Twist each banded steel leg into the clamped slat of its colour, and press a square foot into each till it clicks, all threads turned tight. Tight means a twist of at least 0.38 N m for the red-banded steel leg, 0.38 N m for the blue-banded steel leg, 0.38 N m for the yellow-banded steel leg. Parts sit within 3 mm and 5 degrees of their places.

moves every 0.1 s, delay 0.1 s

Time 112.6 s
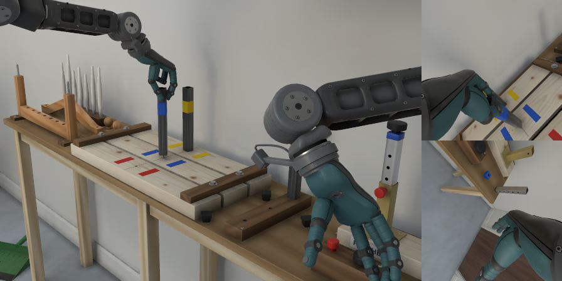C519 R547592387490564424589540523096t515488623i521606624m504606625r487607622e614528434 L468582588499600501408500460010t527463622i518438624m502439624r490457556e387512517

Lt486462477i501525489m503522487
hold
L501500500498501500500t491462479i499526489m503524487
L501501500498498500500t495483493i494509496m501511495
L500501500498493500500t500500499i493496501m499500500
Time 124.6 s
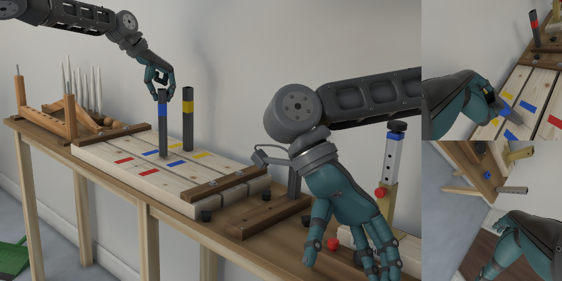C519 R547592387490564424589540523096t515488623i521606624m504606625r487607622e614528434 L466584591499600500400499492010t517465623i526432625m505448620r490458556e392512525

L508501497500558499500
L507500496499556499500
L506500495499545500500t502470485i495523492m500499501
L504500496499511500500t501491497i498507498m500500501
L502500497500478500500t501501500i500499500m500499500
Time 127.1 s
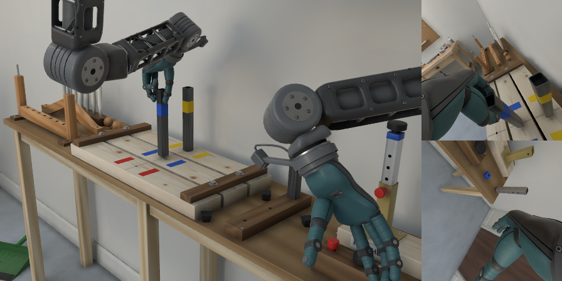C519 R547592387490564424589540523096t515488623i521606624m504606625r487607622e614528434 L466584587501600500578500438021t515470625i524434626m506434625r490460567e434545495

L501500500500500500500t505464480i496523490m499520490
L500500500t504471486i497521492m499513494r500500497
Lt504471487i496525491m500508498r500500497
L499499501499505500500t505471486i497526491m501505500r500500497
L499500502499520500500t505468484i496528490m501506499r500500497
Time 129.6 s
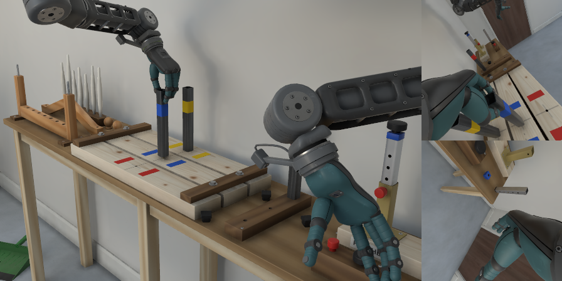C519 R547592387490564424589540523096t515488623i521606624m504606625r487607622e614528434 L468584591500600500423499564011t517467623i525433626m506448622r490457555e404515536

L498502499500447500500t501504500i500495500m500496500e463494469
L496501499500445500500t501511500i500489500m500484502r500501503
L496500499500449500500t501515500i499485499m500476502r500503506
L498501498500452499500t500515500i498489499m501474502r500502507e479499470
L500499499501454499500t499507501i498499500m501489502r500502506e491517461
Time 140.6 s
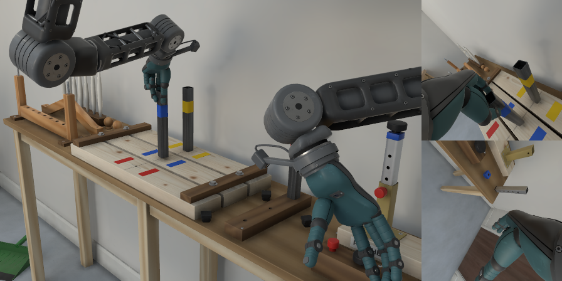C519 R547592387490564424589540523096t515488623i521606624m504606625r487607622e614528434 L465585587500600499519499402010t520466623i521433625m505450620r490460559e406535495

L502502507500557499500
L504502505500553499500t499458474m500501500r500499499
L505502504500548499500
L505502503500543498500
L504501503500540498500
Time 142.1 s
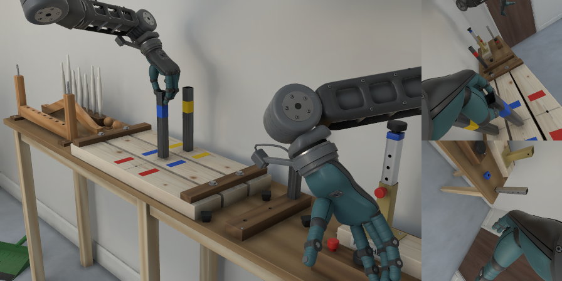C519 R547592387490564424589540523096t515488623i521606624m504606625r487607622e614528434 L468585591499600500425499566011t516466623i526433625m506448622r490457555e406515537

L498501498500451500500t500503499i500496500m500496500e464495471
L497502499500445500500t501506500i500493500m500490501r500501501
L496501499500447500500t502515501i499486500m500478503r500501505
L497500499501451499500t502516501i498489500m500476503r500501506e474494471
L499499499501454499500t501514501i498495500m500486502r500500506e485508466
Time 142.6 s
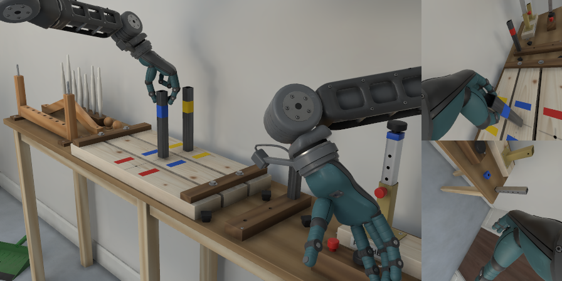C519 R547592387490564424589540523096t515488623i521606624m504606625r487607622e614528434 L467585590498600499401498485035t515478624i526423626m506432624r490458558e389511522

L500499498501456499500t500503500i499503500m500497501r500501505e500526457
L500500497501456499500t499498500i499505500r500501504e514539450
L498501498500453500500t499496500r500502503e525542451
L497500498500451501500r500501502
L499499498501448501500
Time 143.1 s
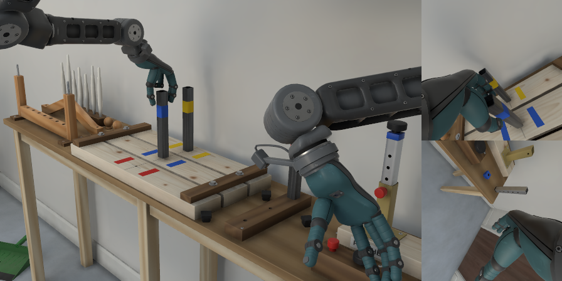C519 R547592387490564424589540523096t515488623i521606624m504606625r487607622e614528434 L466585589500600499446499416044t515483624i523424626m506424625r490460565e398529498

L500499497501444501500t500499500
L501500496500441501500t500497500i500502500m500502500
L502499496500440501500t501485498i500508499m500507498r500500498e573526489
L503499497500444502500t500490500i500511500m500510500r500500501e549513513
L503499498500451502500t500490500i500512500m500511500r500500501e526504530
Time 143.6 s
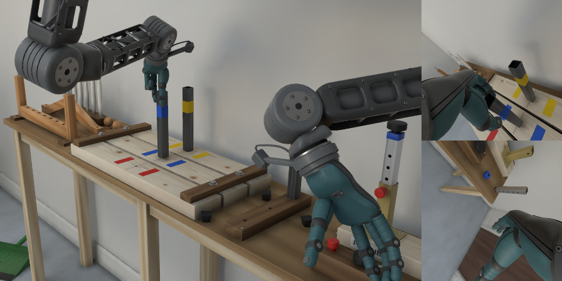C519 R547592387491564424589540523096t515488623i521606624m504606625r487607622e614528434 L465585587502600500546499411032t515475624i523429625m506429624r490460565e430545489

L501498499500465501500t499493501i500502500m500510501r500500501e517501526
L502499499500483501500t500495499i500503499m500501499r500500499
Lt503477491i498511496m500508495r500500497
Lt506463480i497522492m500515491
Lt505469484i497520492m500513493r500500497
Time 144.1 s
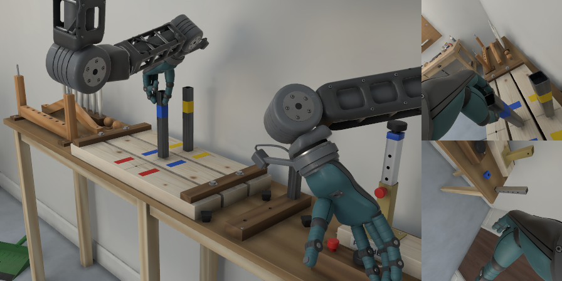C519 R547592387490564424589540523096t515488623i521606624m504606625r487607622e614528434 L466585587500600500579500438017t515467623i524433625m506438623r490460564e434545495

L500499502500510500500t505472486i497521492m500506497r500500497
L499499503499525499500t505469483i497524490m500504498
L498500504499541499500t505465480i497527489m500505498r500500497e450488496
L498500506500553499500t503462479r500500497e435478501
L499500507500559499500t502462478m500503499e429469509
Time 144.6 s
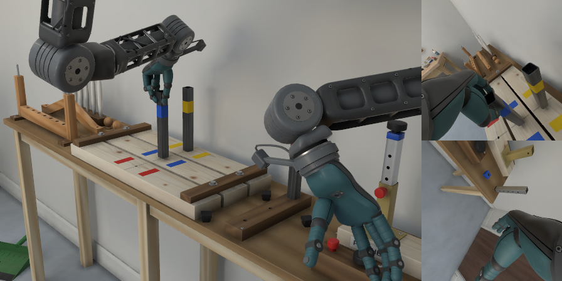C519 R547592387490564424589540523096t515488623i521606624m504606625r487607622e614528434 L465585587500600499546500411012t518466622i525433625m506445620r490460560e416540494

L501501507500561499500m500502500r500499497e432460520
L502501506500559498500m500500501
L504501505500554498500
L504501504500550498500i493527489r500499499
L504501504499545498500
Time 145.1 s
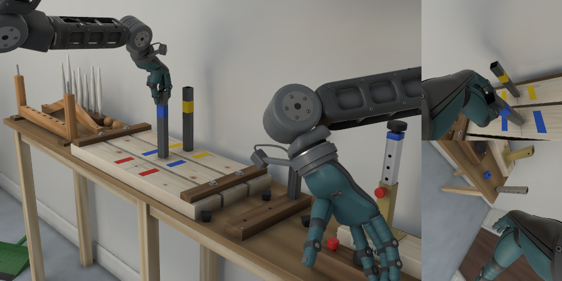C519 R547592387490564424589541523096t515488623i521606624m504606625r487607622e614528434 L465585589499600500447499415011t516466622i527433625m506446620r490459557e388518508

L505500503499540499500
L505500503500538499500i499529488m500497501r500499499
L506501503500540499500
L507500502500542499500
L507500500500543499500t499463479m501497502
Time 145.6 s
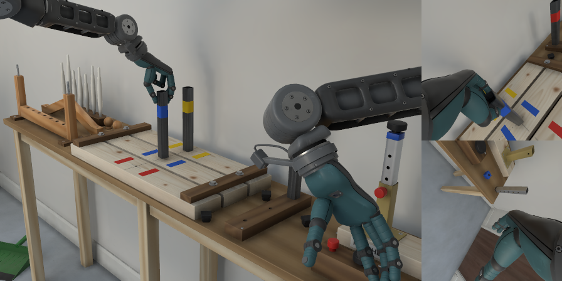C519 R547592387490564424589540523096t515488623i521606624m504606625r487607622e614528434 L466585590499600499404499472011t520466622i522432625m505447620r490457555e389511522

L508500499500549499500
L508500498499556499500
L508500496499557499500
L507500495499549500500t499469484i498524491
L504500496499516500500t499487495i499510497m500499500
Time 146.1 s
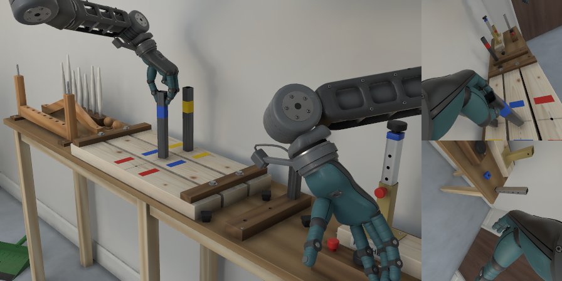C519 R547592387490564424589540523096t515488623i521606624m504606625r487607622e614528434 L468585591500600501419500559011t518466622i523432625m506446621r490457555e406515537

L502500497500479500500t500501500i500499500
L500500497500456500500t500503500i499497500m500497500
L498501499500446500500t502504500i499494501m500495501e461492468
L497501499500446500500t502513501i500487501m500481503r500502504
L497500499501450499500t500515501i501492500r500501505
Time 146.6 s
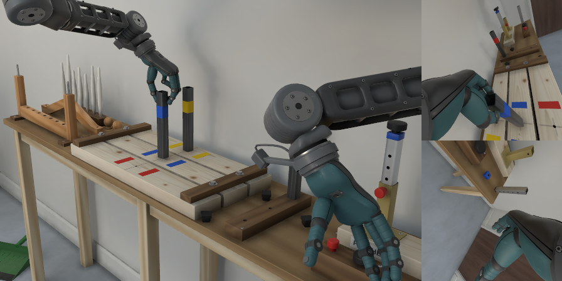C519 R547592387490564424589540523096t515488623i521606624m504606625r487607622e614528434 L467586590498600499400498508021t517471623i522428626m506442622r490457555e393512526

L499499499501453499500t499515501i501497499m501486502r500500507e481503468
L499499498501455499500t498505501i501503500m501494502r500501506e495522459
L500500497500456499500t499499501r500501505e511538450
L499500498500455500500t499496500e522541450
L497500498501452501500t499497500i500501500r500500502
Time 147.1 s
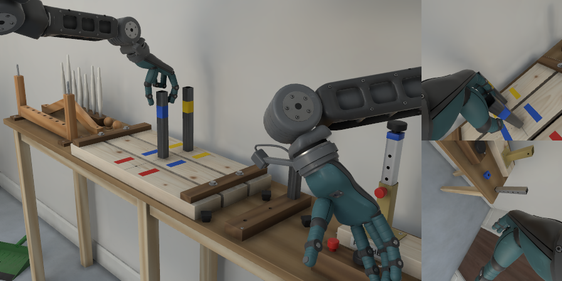C519 R547592387490564424589540523096t515488623i521606624m504606625r487607622e614528434 L467586590500600499428499431045t516484624i524424626m507425625r490459565e393524504

L498499498501449501500
L499499497501445501500
L501500497500442501500t500499500i500502500m500501500
L502499497500440501500t501491499i500506499m500505499r500500499
L503499497500442502500t500493500i500508500m500508500r500501500e557517506
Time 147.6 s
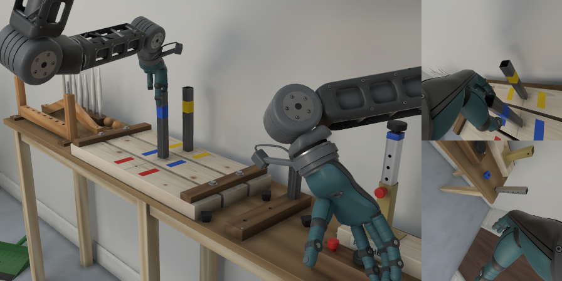C519 R547592387490564424589540523096t515488623i521606624m504606625r487607622e614528434 L465586588501600499519499402042t515482624i524425626m507425626r490459566e424543486

L503499497500449502500t500489500i500513500m500512500e528506527
L500498498500460502500t499491500i500499500m500512500r500500501e518502528
L501499498500478501500t500491500i500497499m500506499
Lt500497499i500505499
L501501499499499500500t503480493i498518496m499514494r500500498
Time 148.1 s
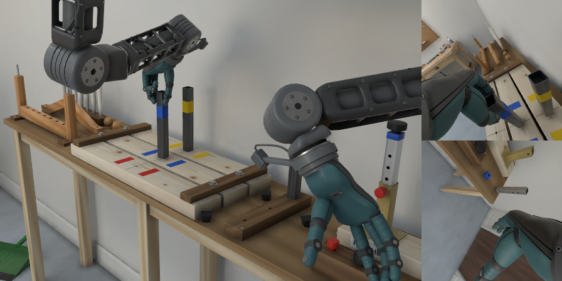C519 R547592387490564424589540523096t515488623i521606624m504606625r487607622e614528434 L466585587500600501578500438024t515471625i524430625m507434626r490460566e434545495

L501500500t505468485i497525493m498521490r500500497
L502500500t505465483i497522492m498521489
L502500501500506500500t506459478i496525490m499518490r500500497
L500500502500521500500t506458475i495530487m501503499r500500497e474495497
L498500503500537499500i495532486m501496504
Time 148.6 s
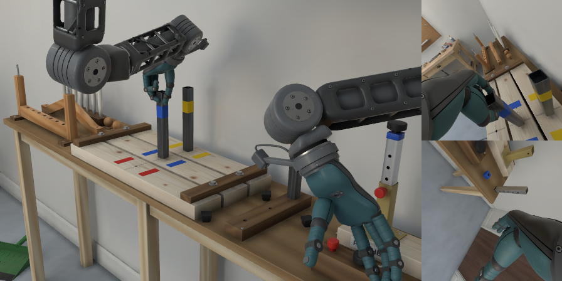C519 R547592387490564424589540523096t515488623i521606624m504606625r487607622e614528434 L466585587500600500575500433008t516467623i523433626m504454616r490460563e430545494

L497501505500550499500t505457474i496536484m501497504r500500497
L499501507500558499500m501500502e430472507
L500502507499562499500e428461519
L501502506499560499500i494534485r500499497e437454529
L503502505499555499500e451453535
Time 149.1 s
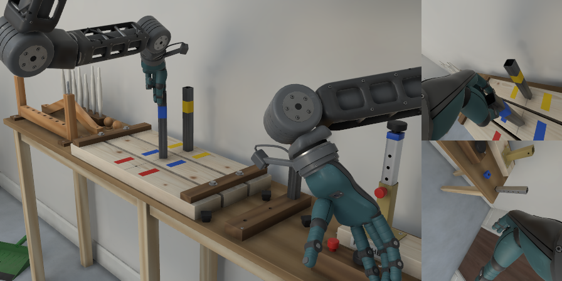C519 R547592387490564424589541523096t515488623i521606624m504606625r487607622e614528434 L465585588499600500488500401009t516467623i525434626m506452620r490460559e397528500

L504502504499550499500m500499501
L504502503500545499500i494534484r500499499
L504502503500541499500
L504502502499539499500i494535484m500498502r500499499
L504502502499538500500
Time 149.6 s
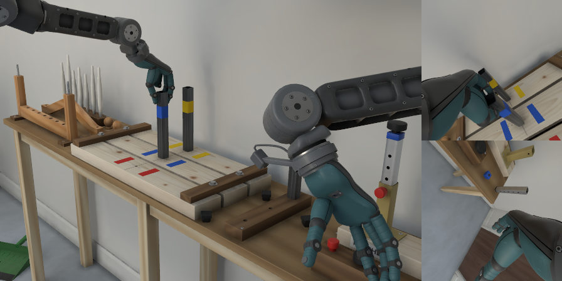C519 R547592387490564424589540523096t515488623i521606624m504606625r487607622e614528434 L466585590499600500418499442009t516467623i524434626m505452620r490458556e386510517

L505502501500540500500
L505502500500542499500
L506502499500547499500
L506502498500554500500
L507502497499558500500
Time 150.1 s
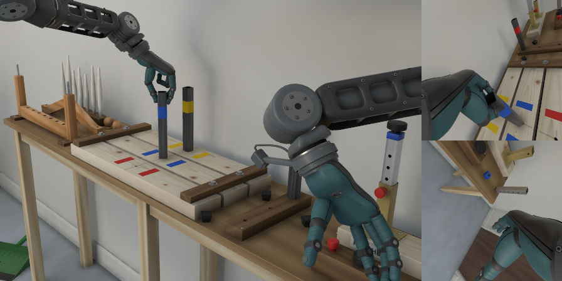C519 R547592387490564424589540523096t515488623i521606624m504606625r487607622e614528434 L467585591500600500401500516009t516466623i524433626m505451621r490457556e397513530

L506501496499555500500t504457474i494536483m501498502r500499500
L504501496500534500500t502474489i497521493m500499501
L502501497500497501500t500497500i500502500m500500499r500501500
L499502498500466501500t500502500i499498500m500498500r500501500
L498502499500449500500t501503500i499495500m500496500e462496470
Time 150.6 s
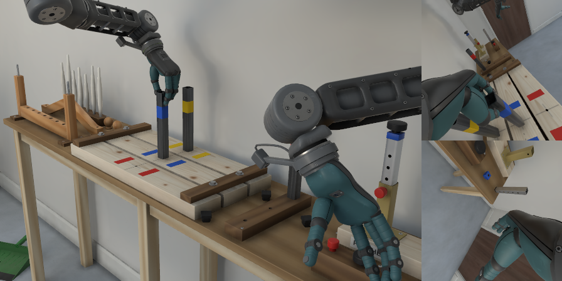C519 R547592387490564424589540523096t515488623i521606624m504606625r487607622e614528434 L468585590499600500418499557011t514468624i525433626m505451621r490457556e403515534

L497501499500445500500t502508500i499491500m500486502r500501502
L496500499501448500500t502515500i499487499m500475502r500501505
L496501499501453500500t501516500i500493499m501472502r500501505
L498500499501456499500t500510500i500499499m501484502r500501506e485503470
L499499499501458499500t499501501m501496502r500501505e497522461
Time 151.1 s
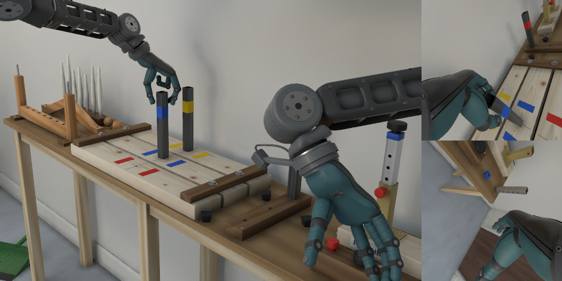C519 R547592387490564424589540523096t515488623i521606624m504606625r487607622e614528434 L466586590499600499405498468047t516484624i524421626m506423624r490459560e388512519

L499500497500458499500m500503501r500501505e507531458
L499500498500456500500i500501500r500500503
L498500498500454501500t500498500e526537459
L499500498501450501500
L500500497501445501500
